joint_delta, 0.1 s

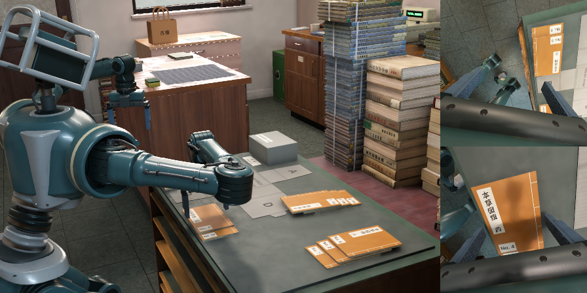R joints 77 63 -83 129 -97 91 -1, 347 -234 47, 0 0 -100, 92 -40 0, 110. L joints 108 44 -83 115 111 -102 -63, 370 154 225, 0 0 -100, 67 -74 0, 110. Torso joints 252. Base. Camera -533 -1247 726, 64 69 -34, 72 -70 -5

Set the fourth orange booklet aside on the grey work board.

R490499495499488492500500 B500500500
